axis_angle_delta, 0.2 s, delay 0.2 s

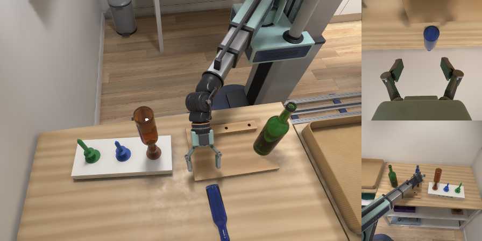R 458 680 118, 3 78 -63, -100 3 -2, 86. Camera 571 931 854, -7 -52 -85, -99 15 -1

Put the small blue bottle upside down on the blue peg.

position: -2.7 7.1 -2.6; rotation: -0.97 0.08 0.24 11.7
